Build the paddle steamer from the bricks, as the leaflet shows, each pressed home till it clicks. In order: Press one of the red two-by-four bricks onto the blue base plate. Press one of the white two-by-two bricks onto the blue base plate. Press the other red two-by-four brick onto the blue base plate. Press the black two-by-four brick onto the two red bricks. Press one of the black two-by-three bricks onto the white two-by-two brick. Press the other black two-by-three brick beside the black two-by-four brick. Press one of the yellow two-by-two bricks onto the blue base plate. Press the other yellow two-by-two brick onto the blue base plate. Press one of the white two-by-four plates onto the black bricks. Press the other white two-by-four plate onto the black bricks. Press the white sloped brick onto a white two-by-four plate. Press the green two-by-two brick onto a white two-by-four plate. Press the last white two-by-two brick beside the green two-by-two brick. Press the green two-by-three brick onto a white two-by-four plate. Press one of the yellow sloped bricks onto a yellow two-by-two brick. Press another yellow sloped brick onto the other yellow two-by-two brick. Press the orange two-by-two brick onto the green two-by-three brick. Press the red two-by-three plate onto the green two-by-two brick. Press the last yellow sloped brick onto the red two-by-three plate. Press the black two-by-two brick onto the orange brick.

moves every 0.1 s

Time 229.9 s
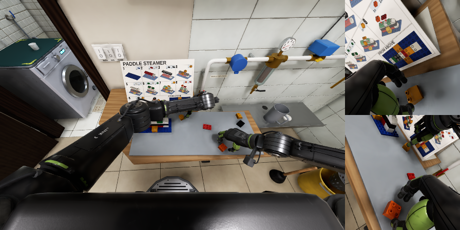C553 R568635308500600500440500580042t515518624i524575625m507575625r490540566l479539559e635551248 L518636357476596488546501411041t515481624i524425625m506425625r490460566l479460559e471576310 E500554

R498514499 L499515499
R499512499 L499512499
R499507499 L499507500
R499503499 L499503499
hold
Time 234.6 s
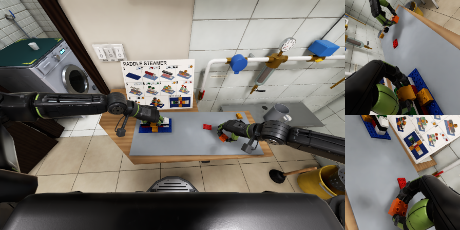C553 R568630317500600500441500581025t515527624i524568625m506568624r490542556l478541551e635551253 L478623333500597526400500500025t515474624i525433625m506434626r490457556l478458551e389549295 E500554

L498520500e503507503
L498525500
L499520501501500500500
L499514501
L500507501
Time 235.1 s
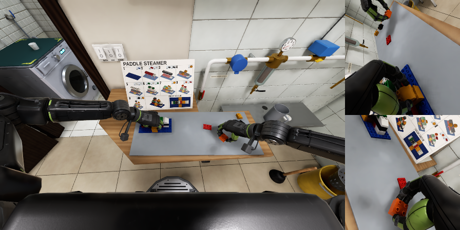C553 R568630317500600500441500580025t515527624i524568625m506568624r490542556l478541551e635551253 L478633333500597526400499501025t515474624i525433625m506434626r490457556l478458551e391554296 E500554

L499504500
L499502499
hold
hold
L499503500
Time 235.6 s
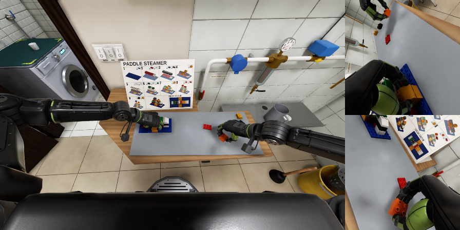C553 R568630317500600500441500581025t515527624i524568625m506568624r490542556l478541551e635551253 L478635333500596526400500501025t515474624i525433625m506434626r490457556l478458551e392555297 E500554

L499506499
L499509499
L498511500
L498512499
L498514499
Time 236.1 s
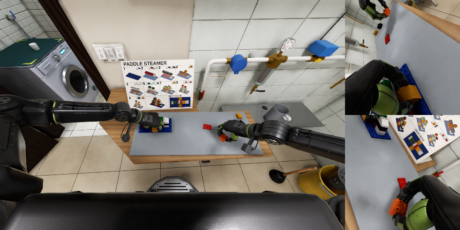C553 R568630317500600500441500581025t515527624i524568625m506568624r490542556l478541551e635551254 L478636334500596527400500501025t515475624i524435625m506435625r490457556l478458551e392556297 E500554

hold
hold
L497509500
L497505500
hold
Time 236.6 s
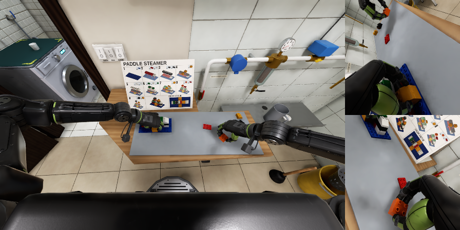C553 R568630317500600500441500580025t515527624i524568625m506568624r490542556l478541551e635551253 L478636334500596527400500501025t515476624i524435625m506436624r490457556l478458551e392556297 E500554

hold
hold
L498504499t502472492i498512497m500512496
R499498500 L498502499t501490498i499504499m500504499
R497491500 L498501500t500501500i500499500m500499500
R492483501500501500500 L498499499t500503500i500497500m500497500
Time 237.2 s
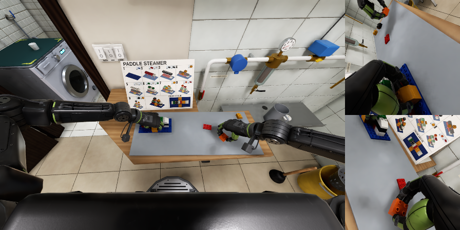C553 R567629317500600500441500581025t515527624i524568625m506568624r490542556l478541551e635551253 L478636334500596526400500501028t515477624i524434625m506434625r490457556l478458551e392556297 E500554

R479477505500503500500 L498492499t500505500i500495500m500496500
R466476508500505500500 L498482499t500506500i500492500m500492500r500502504l500501504
R456480510500508500500e488503547 L497470499t500504500m500493500l500501503
R450485511500509500500 L495463497499498500500t500501500r500502507l501502505
R448489512501509500500 L485471494498489500500t500499500i499499500r500500504l500500503
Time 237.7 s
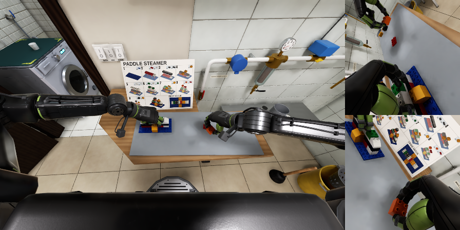C553 R547618322500600500451500587025t515527624i524568625m506568624r490542556l478541551e630552271 L476623333499597526400499498042t515482624i524425625m506425625r490459561l478460555e389550294 E500554

R447493512500510500500 L474486491497480499500r500500504l500499503
R447495512500511500500t502530488r499501499l500500499 L470495490496476498500l500500502
R446496512501511500500e449512557 L470498491495474498500r500500502e481502474
R447498512501510500500e446511550 L471499491495473498500r500500502
R448499513500510500500e443510543 L473499491496473498500l501500501
